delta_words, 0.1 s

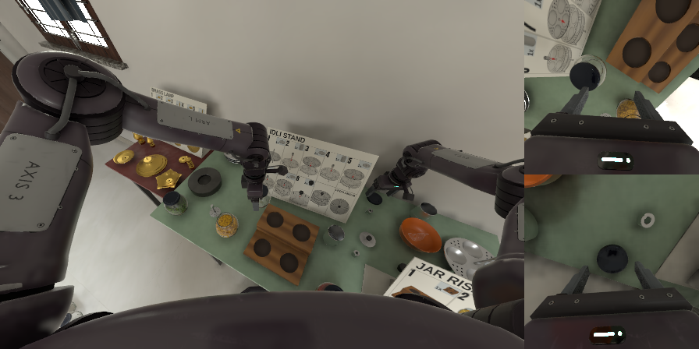R 519 666 415, 0 100 8, -100 0 0, 84. L -22 557 335, 0 100 0, -1 0 -100, 84. Base. Head -3 52. Camera 1485, 0 79 62, 100 0 0

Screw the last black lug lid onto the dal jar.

R left 2 down 16 near 3 tipaway 0 L right 0 B500500500
